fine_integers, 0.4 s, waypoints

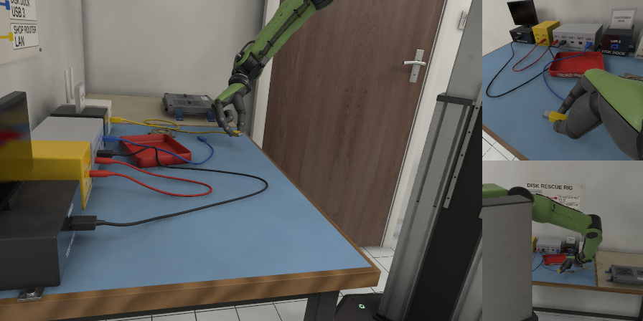R 263 -522 46, 23 58 -78, 89 -44 -6, 3, tips 14 34 124, 16 59 125, 7 45 63, -10 43 56. Base. Camera 970 -15 268, -78 -53 -33, -58 81 10
26306,-52201,4571,-22599,-13708,-7325,273,1444,3409,12407,1597,5856,12499,656,4507,6287,-982,4331,5566,0,0,0

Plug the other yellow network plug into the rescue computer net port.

27592,-53122,5071,-22856,-14225,-6842,0,1648,4310,12207,1696,5057,12299,652,4514,6286,-981,4339,5569,8,0,4
